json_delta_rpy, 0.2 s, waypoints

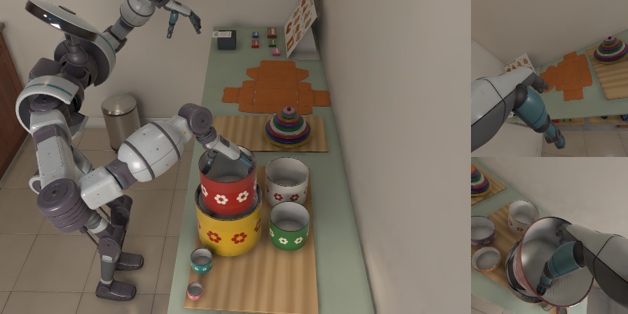R 657 -346 307, -20 -4 -98, 98 5 -20, 119, tips 22 3 153, 30 161 130, 5 149 140. L 404 554 370, 0 0 -100, -92 -38 0, 119, tips 21 14 152, 30 -130 154, 6 -130 154. Base. Camera 796 -1473 1373, -6 75 -66, 100 6 -2

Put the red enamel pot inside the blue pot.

{"right": {"position": {"x": -0.3, "y": 0.2, "z": 2.7}, "rotation": {"roll": 0.0, "pitch": -0.3, "yaw": 0.0}, "thumb": {"thumb_x": -7.4, "thumb_y": -67.9, "thumb_z": -53.5}, "index": {"index_x": 0.5, "index_y": 0.8, "index_z": -0.7}, "middle": {"middle_x": -5.1, "middle_y": 27.6, "middle_z": -25.0}}, "left": {"position": {"x": -0.6, "y": 0.4, "z": -0.2}}}
